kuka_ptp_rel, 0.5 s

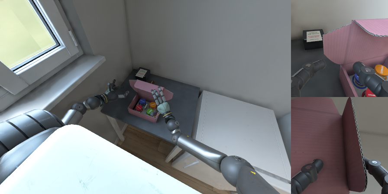R joints 40 7 -101 59 51 13 44, 584 184 197, 60 76 24, -35 -2 94, 54, tips 0 -36 145, 23 103 129, 0 36 146, -23 103 129. L joints -25 29 23 106 -33 1 120, 530 402 187, 92 -28 -28, -30 -95 -1, 43, tips 0 31 145, 23 -103 129, 0 -30 147, -23 -103 129. Torso joints 914. Base. Head 26 52. Camera 120 35 783, 55 27 -79, 44 -90 0

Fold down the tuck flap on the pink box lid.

R: PTP_REL {A1 1.27, A2 4.48, A3 2.91, A4 9.51, A5 -13.43, A6 -11.13, A7 9.39}
R: GRIP(37.4)
R: SET_middle({middle_x 0.0, middle_y -1.2, middle_z 0.1})
L: GRIP(43.7)
